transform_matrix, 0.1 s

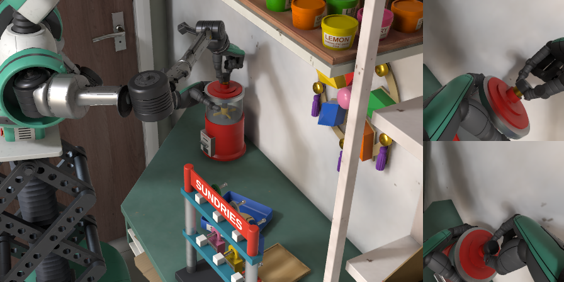R 571 -43 268, 0 0 -100, 74 67 0, 12, tips 15 29 124, 15 67 125, 6 44 68, -10 40 61, -21 39 55. L 566 -38 192, 84 -51 -15, -52 -85 0, 96, tips 14 15 121, 20 -110 121, 3 -109 125, -13 -108 121, -28 -103 103. Base. Camera 72 -1568 1147, 24 79 -57, 96 -29 0
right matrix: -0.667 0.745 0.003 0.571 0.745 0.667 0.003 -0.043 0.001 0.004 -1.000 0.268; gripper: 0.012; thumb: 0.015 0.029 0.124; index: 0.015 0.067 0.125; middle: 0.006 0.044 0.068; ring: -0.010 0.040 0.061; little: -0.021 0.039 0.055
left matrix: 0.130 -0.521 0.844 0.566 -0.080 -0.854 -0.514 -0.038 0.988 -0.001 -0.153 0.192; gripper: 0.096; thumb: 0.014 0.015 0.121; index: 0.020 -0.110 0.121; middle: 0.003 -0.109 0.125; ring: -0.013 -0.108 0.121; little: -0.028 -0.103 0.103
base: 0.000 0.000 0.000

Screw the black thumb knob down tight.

right matrix: -0.261 0.965 0.006 0.570 0.965 0.261 0.005 -0.042 0.003 0.007 -1.000 0.269; gripper: 0.000; thumb: 0.017 0.046 0.119; index: 0.018 0.046 0.118; middle: 0.006 0.044 0.067; ring: -0.010 0.040 0.058; little: -0.021 0.039 0.053
left matrix: 0.133 -0.520 0.844 0.565 -0.079 -0.854 -0.514 -0.038 0.988 0.002 -0.154 0.193; gripper: 0.095; thumb: 0.014 -0.011 0.127; index: 0.020 -0.105 0.123; middle: 0.004 -0.095 0.127; ring: -0.013 -0.099 0.123; little: -0.028 -0.103 0.104
